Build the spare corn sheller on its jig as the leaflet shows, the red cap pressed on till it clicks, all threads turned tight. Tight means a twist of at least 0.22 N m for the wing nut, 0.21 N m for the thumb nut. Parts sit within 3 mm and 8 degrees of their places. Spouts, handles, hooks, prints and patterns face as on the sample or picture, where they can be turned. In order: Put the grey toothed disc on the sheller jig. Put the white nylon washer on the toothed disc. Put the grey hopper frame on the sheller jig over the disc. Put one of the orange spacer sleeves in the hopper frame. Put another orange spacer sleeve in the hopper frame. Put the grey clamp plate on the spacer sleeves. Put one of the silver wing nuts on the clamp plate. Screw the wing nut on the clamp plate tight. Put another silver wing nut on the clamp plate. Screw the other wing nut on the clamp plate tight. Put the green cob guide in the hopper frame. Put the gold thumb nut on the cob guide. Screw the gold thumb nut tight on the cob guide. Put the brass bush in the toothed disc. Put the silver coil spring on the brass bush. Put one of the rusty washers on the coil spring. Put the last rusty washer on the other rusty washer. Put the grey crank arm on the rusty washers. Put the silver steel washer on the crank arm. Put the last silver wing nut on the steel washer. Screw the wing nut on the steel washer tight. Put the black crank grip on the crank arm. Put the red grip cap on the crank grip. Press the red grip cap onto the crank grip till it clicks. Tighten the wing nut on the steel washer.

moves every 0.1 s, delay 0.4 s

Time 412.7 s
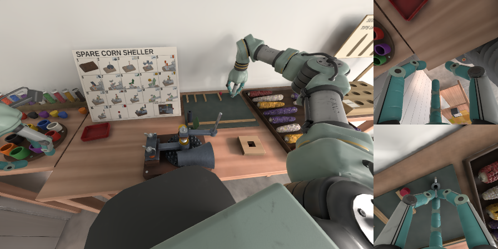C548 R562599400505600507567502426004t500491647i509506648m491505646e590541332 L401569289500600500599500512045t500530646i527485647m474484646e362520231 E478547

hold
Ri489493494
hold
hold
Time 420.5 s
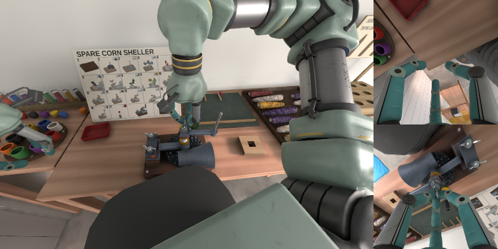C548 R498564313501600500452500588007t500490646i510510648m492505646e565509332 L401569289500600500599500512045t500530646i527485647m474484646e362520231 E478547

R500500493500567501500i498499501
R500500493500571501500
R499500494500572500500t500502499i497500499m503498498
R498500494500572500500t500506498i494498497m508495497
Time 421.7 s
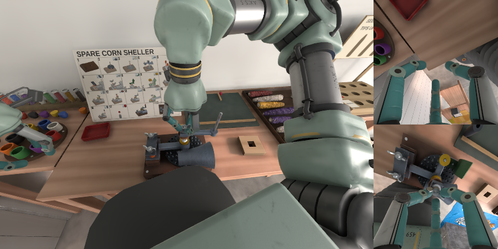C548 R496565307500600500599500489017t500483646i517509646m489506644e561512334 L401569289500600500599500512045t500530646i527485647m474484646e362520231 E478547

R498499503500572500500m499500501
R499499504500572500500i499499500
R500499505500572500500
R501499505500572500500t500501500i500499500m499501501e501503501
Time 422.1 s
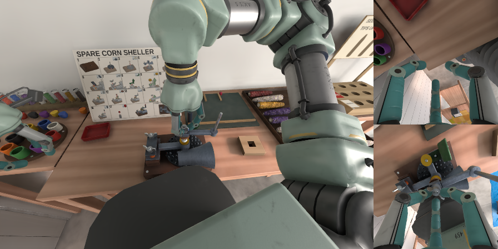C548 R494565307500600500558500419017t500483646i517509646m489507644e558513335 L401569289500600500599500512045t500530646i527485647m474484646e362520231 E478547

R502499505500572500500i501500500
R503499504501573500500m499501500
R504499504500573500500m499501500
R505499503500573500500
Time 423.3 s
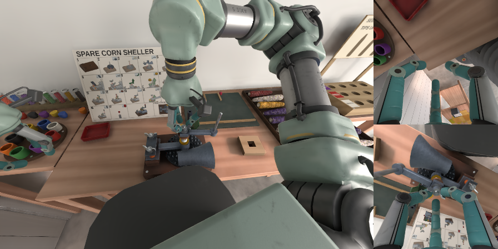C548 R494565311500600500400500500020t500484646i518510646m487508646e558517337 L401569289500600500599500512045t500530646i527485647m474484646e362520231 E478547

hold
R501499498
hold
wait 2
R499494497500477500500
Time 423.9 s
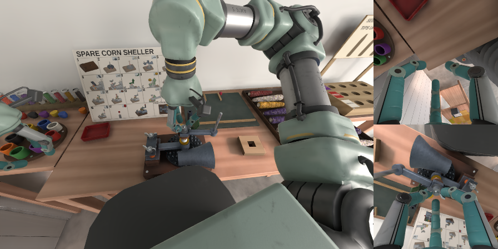C548 R494565311500600500400500501020t500483646i518510646m486508647e558517337 L401569289500600500599500512045t500530646i527485647m474484646e362520231 E478547

R498488496500455500500
R497484495500436500500
R498483495501431501500t500498500i499499500m498501500
R500488495500429501500
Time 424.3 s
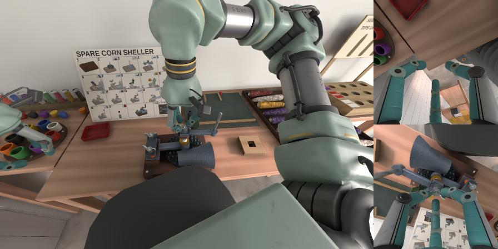C548 R494565311500600500400500501020t500483647i517510646m486508647e558517337 L401569289500600500599500512045t500530646i527485647m474484646e362520231 E478547

R501493495500429501500
R503497495500429500500
R503499496501429500500
R503499497501429500500
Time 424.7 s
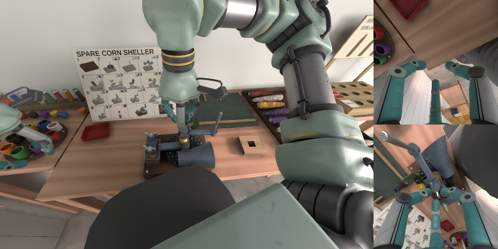C548 R493561310500600500423500437021t500482647i517510646m485509647e558513335 L401569289500600500599500512045t500530646i527485647m474484646e362520231 E478547

R503499497500429500500
R503499498500429500500
R503499498500429500500
R503499499501428500500
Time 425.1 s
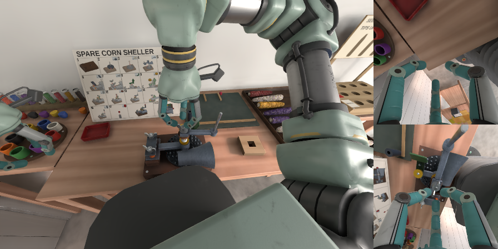C548 R494560308499600500484500401022t500481647i516509646m484509647e558511334 L401569289500600500599500512045t500530646i527485647m474484646e362520231 E478547

R503499499501428500500
R502499499500429500500
R502499499500429500500
R502499499500429500500
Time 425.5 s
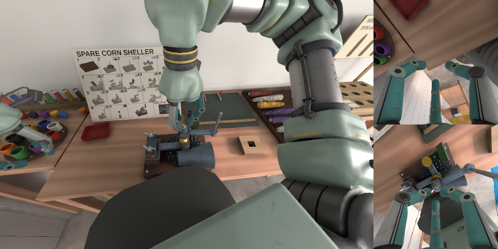C548 R494560308500600499569500427022t500481647i516509646m484509647e559510333 L401569289500600500599500512045t500530646i527485647m474484646e362520231 E478547

R502499498500429500500
R502499498500429500500
R502499498500429500500
R502499498500429500500
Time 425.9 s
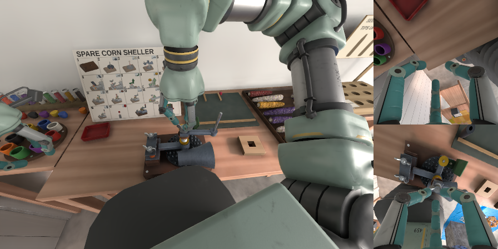C548 R495560308500600500600500491022t500481647i516509646m484509647e560509333 L401569289500600500599500512045t500530646i527485647m474484646e362520231 E478547

R502499498500429500500
R503499497500429500500
R504499498500429500500
R505499498500429500500
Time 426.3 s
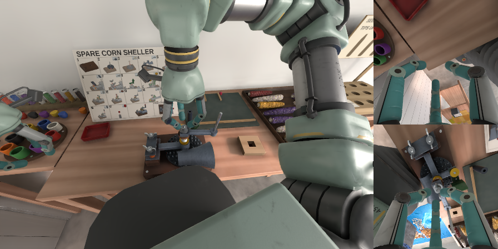C548 R495560307500600499567500574022t500481647i516509646m484509647e560508332 L401569289500600500599500512045t500530646i527485647m474484646e362520231 E478547

R505499499500429500500
R505501500500429500500
R505504502500432500500
R504510502500451500500
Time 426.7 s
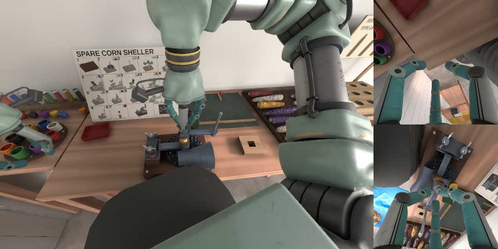C548 R496560307501600500491500600022t500481647i516509646m484509647e560508332 L401569289500600500599500512045t500530646i527485647m474484646e362520231 E478547

R503514501500477500500
R500514498500514500500
R498509497500544500500
R497504496500563500500
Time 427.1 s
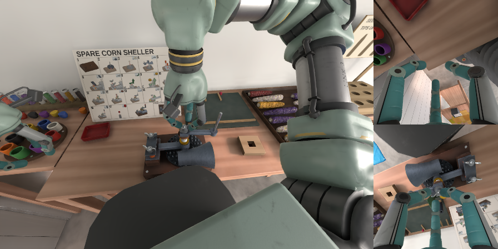C548 R497560307501600500428500570022t500481647i516509646m484509647e562508332 L401569289500600500599500512045t500530646i527485647m474484646e362520231 E478547

R496501496500569500500e494501502
R496500497500571501500
R495499498500571501500
R496499500500571500500i500502501
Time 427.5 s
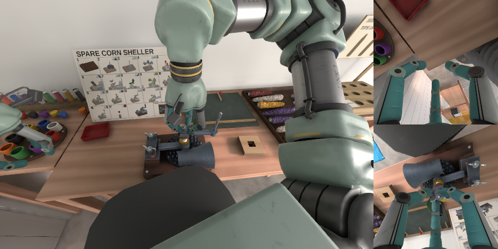C548 R497565307501600500433500574022t500481647i516509646m484509647e562511333 L401569289500600500599500512045t500530646i527485647m474484646e362520231 E478547

R496499501500571500500
R496499502500571500500
R497499503500572500500
R498500504500572500500i499503500
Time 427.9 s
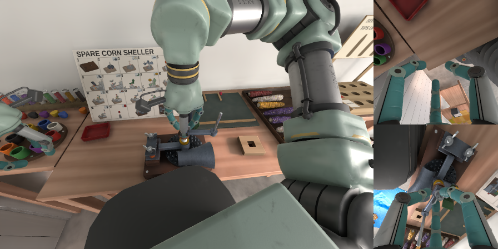C548 R495565306500600500508500600023t500481647i517508646m483510647e560511334 L401569289500600500599500512045t500530646i527485647m474484646e362520231 E478547

R499500504500571500500
R500500505500571500500i499503500m501499500
R501499505500571500500i499504500
R503499505500572500500
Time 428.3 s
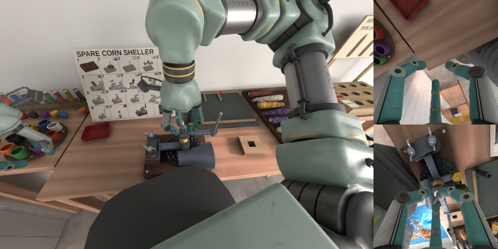C548 R494565307500600499579500562023t500481647i517508647m483510647e558512335 L401569289500600500599500512045t500530646i527485647m474484646e362520231 E478547

R504499504500571500500m501499499
R505499504501571500500
R505499503501571500500i499504501
R506499502500571500500
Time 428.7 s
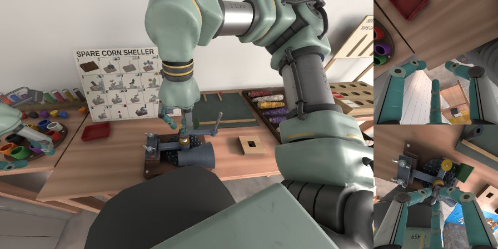C548 R493565309500600499600500495022t500481647i516508646m483510647e558514335 L401569289500600500599500512045t500530646i527485647m474484646e362520231 E478547

R507499501500571500500i500504501
R507499500500571500500
R507499498500572500500m501500500
R506500497500572500500
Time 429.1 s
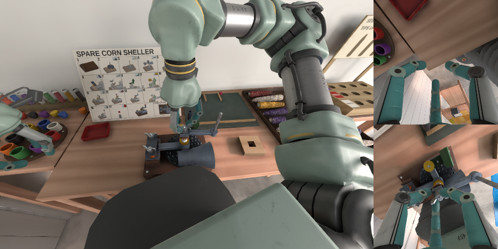C548 R494565311500600500564500423022t500481647i516509646m483510647e559516336 L401569289500600500599500512045t500530646i527485647m474484646e362520231 E478547

R506499496500571500500i501503501
R505499496500571500500
R505499495500571500500
R503500494500571500500i501503500
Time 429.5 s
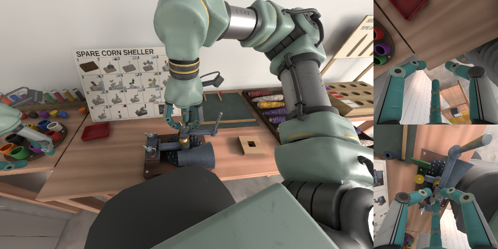C548 R496565311500600500477500403022t500481647i515510647m483510647e560518337 L401569289500600500599500512045t500530646i527485647m474484646e362520231 E478547

R502500494500567500500m502498499
R501500495500548500500i501502500
R501499497500527500500
hold
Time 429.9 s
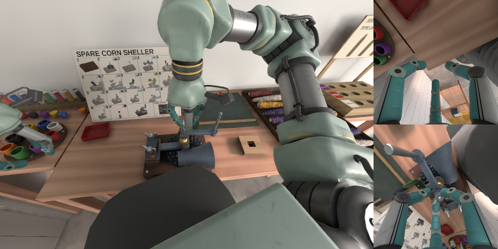C548 R498565310500600500413500450023t500481647i516510647m483511647e560521338 L401569289500600500599500512045t500530646i527485647m474484646e362520231 E478547

Rm502498500
Ri501501501
Rm502497499
R501496500500487500500i501501500
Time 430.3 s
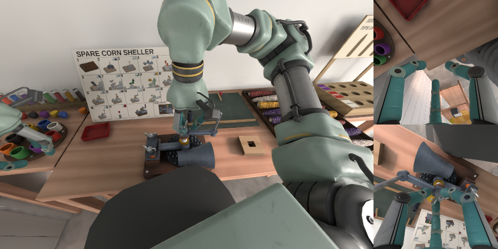C548 R498566309500600500400500501023t500481647i516511647m483510647e558524339 L401569289500600500599500512045t500530646i527485647m474484646e362520231 E478547

R501491502500466500500m501497499
R500486503500445500500
R499483504500433500500i499499500
R498486503500430500500m500501500
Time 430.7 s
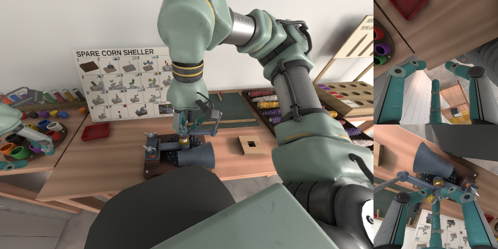C548 R498566309500600500400500502023t500481647i517511647m484510647e558524339 L401569289500600500599500512045t500530646i527485647m474484646e362520231 E478547

R497491502500429500500i499498500m499502500
R497496501500429501500
R497498500500429501500
R498499499500429500500
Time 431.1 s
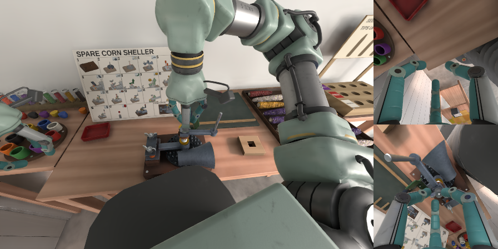C548 R497561310500600500417500445022t500481647i517511647m484507646e559519337 L401569289500600500599500512045t500530646i527485647m474484646e362520231 E478547

R498499498501429500500
R498499498501428500500
R499498498500428501500
R500499498500429500500
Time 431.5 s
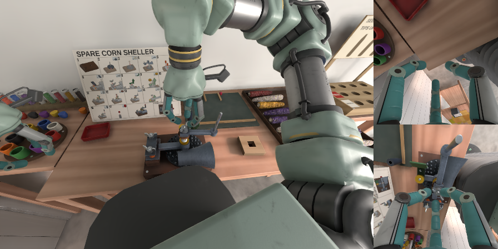C548 R496560311500600500484499401022t500481647i516509647m484509646e560516336 L401569289500600500599500512045t500530646i527485647m474484646e362520231 E478547

R500499498500429500500
R500499498500429500500
R500499498500429500500
R500499499500429500500
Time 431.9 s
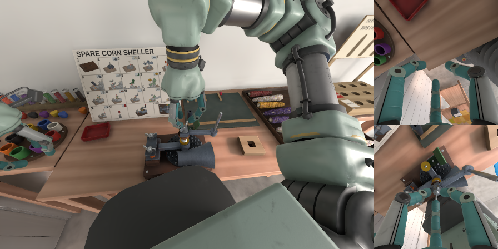C548 R495560310500600500562500421022t500481647i516509647m483509646e560513335 L401569289500600500599500512045t500530646i527485647m474484646e362520231 E478547

R500499499500429500500
R500499499500429500500
R500499499500429500500
R499499499500429500500
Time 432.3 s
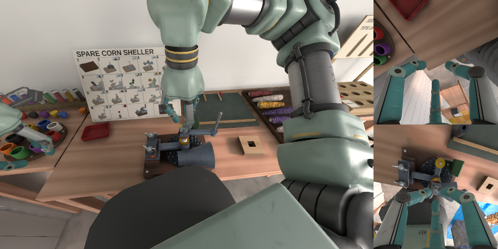C548 R495560310500600499600500491022t500481647i516509647m483509646e560512334 L401569289500600500599500512045t500530646i527485647m474484646e362520231 E478547

R499499499500429500500
R498499498500429500500
R498499498500429500500
R498499497500429500500
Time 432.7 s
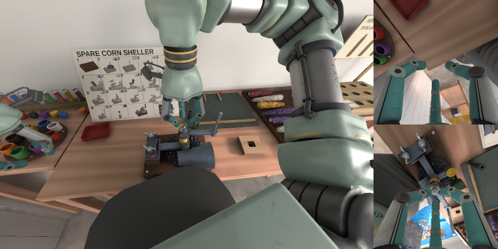C548 R495560310501600500574500567022t500481647i516509647m483509646e560510333 L401569289500600500599500512045t500530646i527485647m474484646e362520231 E478547

R499499496500429500500
R500500495500429500500
R501502494500429500500
R501507495500441500500
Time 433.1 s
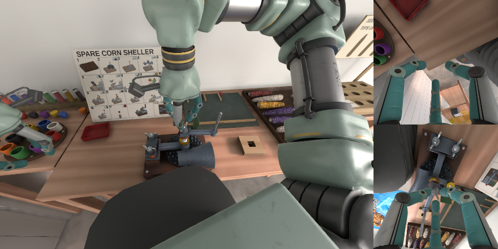C548 R494560310501600500502500600022t500481647i516509647m483509646e559509333 L401569289500600500599500512045t500530646i527485647m474484646e362520231 E478547

R502513496500463500500
R501515499500496500500
R500511502500530500500
R500506504500554500500
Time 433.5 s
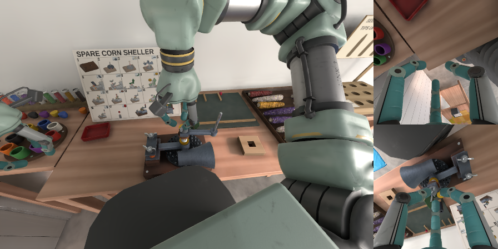C548 R493560308501600501435500576022t500481647i516509647m483509646e558508332 L401569289500600500599500512045t500530646i527485647m474484646e362520231 E478547

R501502505500567501500
R502500505500570501500
R503499504500571501500
R504499504500571500500
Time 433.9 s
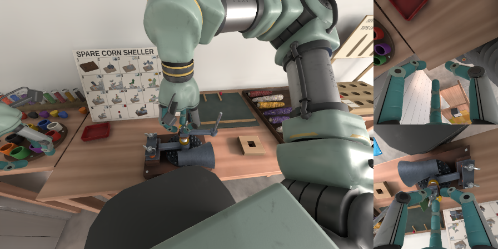C548 R493565308501600500421500561022t500481647i516509647m483509646e558510334 L401569289500600500599500512045t500530646i527485647m474484646e362520231 E478547

R505499503500571500500
R506499503500571500500m498498501
R506499501500571501500t500501499
R507499500500572501500
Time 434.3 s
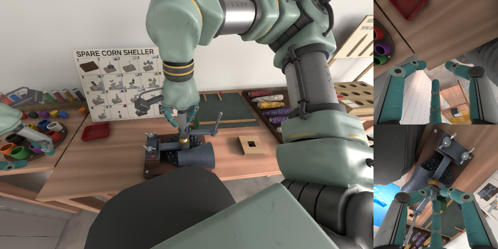C548 R494566310500600500498500600022t500481647i516509647m485511646e559512335 L401569289500600500599500512045t500530646i527485647m474484646e362520231 E478547

R507499499500572500500m498498501
R507499498500572500500
R506499497500571500500m497498501
R506500496500571500500t500502499m497498500
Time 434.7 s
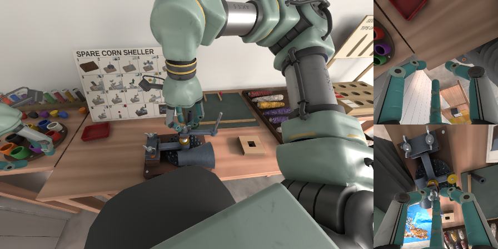C548 R495566311500600500571500570023t500480647i516509647m485510647e560514335 L401569289500600500599500512045t500530646i527485647m474484646e362520231 E478547

R505500495500571500500
R504499494500571500500m498499500
R503499494500571500500t500503500
R502499494500571500500
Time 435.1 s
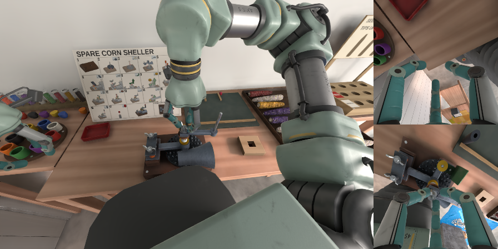C548 R497566311500600500600500495023t500480647i516509647m484509647e561517336 L401569289500600500599500512045t500530646i527485647m474484646e362520231 E478547

R501499494500571500500m499500500
R500499494500571500500t500502499
R499500494500571500500
R498500494500572500500
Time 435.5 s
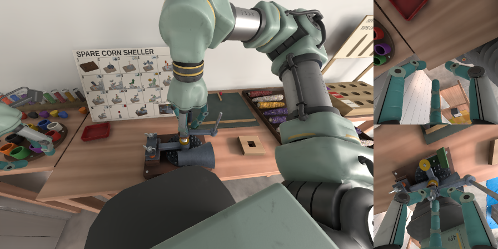C548 R498566309500600500564500423023t500481647i516509647m483509647e561519337 L401569289500600500599500512045t500530646i527485647m474484646e362520231 E478547

R497500495500572500500m500500499
R496499496500572500500
R496499498500571500500m501499500
R496499498500571500500
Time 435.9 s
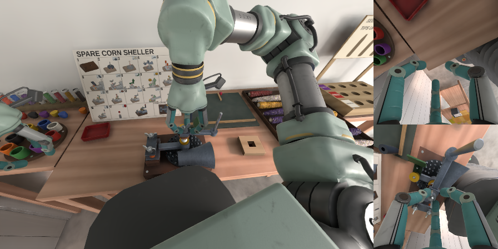C548 R497566307500600500488500401023t500482647i516509647m482509647e559521338 L401569289500600500599500512045t500530646i527485647m474484646e362520231 E478547

R496499500500571501500t500501499
R496499500500559501500
R498499500500537500500
R500499499500516500500m500497499
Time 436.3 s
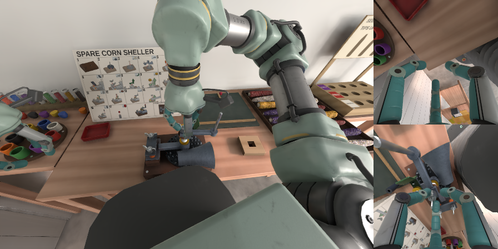C548 R496566306500600500425500434023t500482646i516509647m483510646e555524339 L401569289500600500599500512045t500530646i527485647m474484646e362520231 E478547

Rt500501500
hold
hold
R503494499500478500500
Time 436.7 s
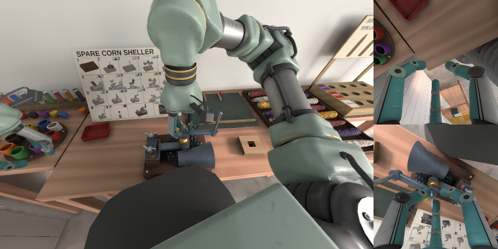C548 R494566307500600500400500499023t500481646i516509647m483511647e552527341 L401569289500600500599500512045t500530646i527485647m474484646e362520231 E478547

R505488498500455500500
R506483498500436500500m501497500
R507483499500430500500t500499500m501499500
R506488501500429500500m500501500
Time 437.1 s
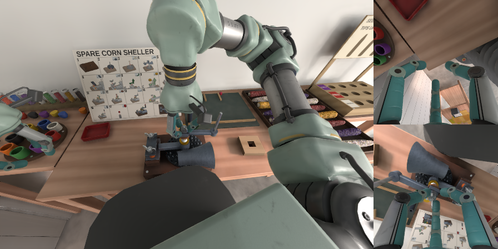C548 R494566307500600500400500501023t500481646i516509647m483510647e552527341 L401569289500600500599500512045t500530646i527485647m474484646e362520231 E478547

R505493502500429500500
R504498502500429500500
R503499502500429500500
R502499502500429500500
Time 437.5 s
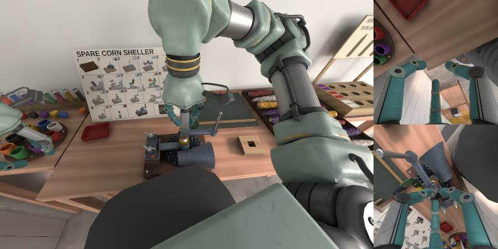C548 R496562306500600500417500445021t500482646i516509647m484508646e555521339 L401569289500600500599500512045t500530646i527485647m474484646e362520231 E478547

R501499502500429500500
R501499502500429500500
R501499502500429500500
R501499501500429500500
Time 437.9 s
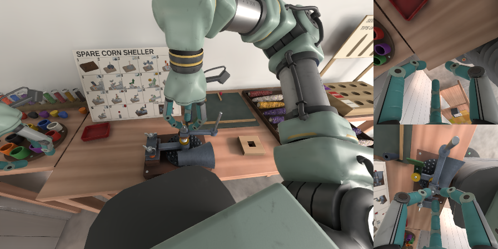C548 R497561307500600500494500400022t500481646i516509647m483509646e558518337 L401569289500600500599500512045t500530646i527485647m474484646e362520231 E478547

R500499501500429501500
R500499500500428501500
R501499500500428501500
R501499500501429500500
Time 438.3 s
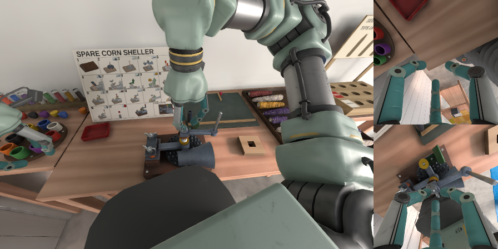C548 R497561308500600499569499428022t500481646i516509647m483509646e560515336 L401569289500600500599500512045t500530646i527485647m474484646e362520231 E478547

R502499500501429500500
R502499501500429500500
R502498501500429500500
R501498501500429500500
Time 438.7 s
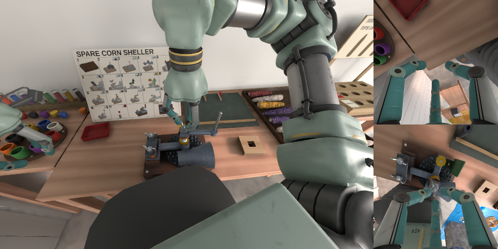C548 R497561309500600499600500502022t500481646i516509647m483509646e561514335 L401569289500600500599500512045t500530646i527485647m474484646e362520231 E478547

R501499501500429500500
R501499502500429500500
R501499503500429500500
R500499503500429500500
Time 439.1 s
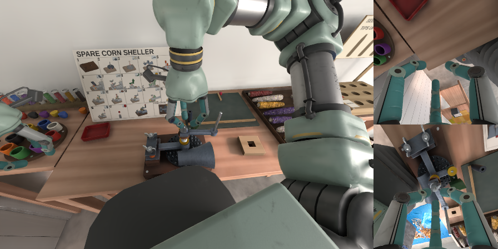C548 R497560309500600500567500574022t500481646i516509647m483509646e562512334 L401569289500600500599500512045t500530646i527485647m474484646e362520231 E478547

R499500503500429500500
R497502502500428500500
R496504501500432500500
R497510500500451500500
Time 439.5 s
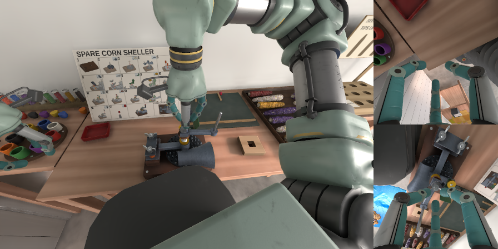C548 R497560310500600500491500600022t500481646i516509647m483509646e562511333 L401569289500600500599500512045t500530646i527485647m474484646e362520231 E478547

R499514499500478500500
R503513499500514500500
R505509498500543500500
R506504498500562500500
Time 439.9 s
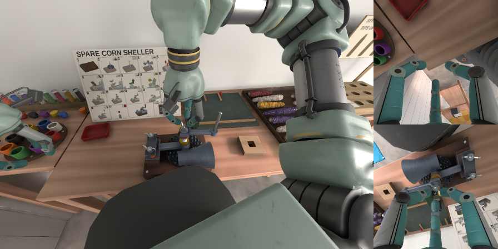C548 R496561311501600500422500563022t500481646i516509647m483509646e562510333 L401569289500600500599500512045t500530646i527485647m474484646e362520231 E478547

R506501496500570500500
R506500496501571500500
R505499495501571500500
R503499494500571500500i498500499
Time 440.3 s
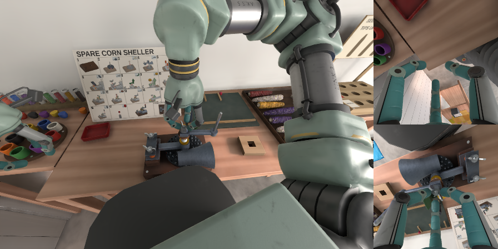C548 R496566311501600500433501574023t500481646i517510647m483509646e562512334 L401569289500600500599500512045t500530646i527485647m474484646e362520231 E478547

R502499494500572501500i497500499
R501499494500572501500
R500499494500571500500t500500501i496501499
R499499494500571500500
